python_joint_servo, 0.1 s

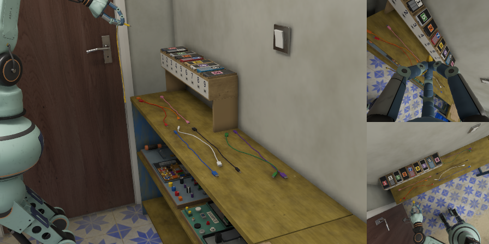R joints -42 6 105 115 -48 -27, 507 237 1200, 76 -16 -64, 13 -92 38, 0, tips 0 -6 148, 5 3 147, -7 5 147. Torso joints 277. Base. Camera -35 -1587 1460, 38 85 -37, 90 -43 -5
arm.servo_j([-0.734, 0.104, 1.828, 2.002, -0.840, -0.478])
arm.gripper.move(0.000)
arm.move_thumb(0.000, -0.006, 0.148)
arm.move_index(0.005, 0.003, 0.147)
arm.move_middle(-0.007, 0.005, 0.147)
torso.move(0.277)
base.move(0.000, 0.000, 0.000)

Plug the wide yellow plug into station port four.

arm.servo_j([-0.700, 0.155, 1.824, 1.911, -0.792, -0.396])
arm.move_thumb(0.000, 0.002, 0.144)
arm.move_index(-0.003, -0.002, 0.142)
arm.move_middle(0.002, 0.000, 0.143)
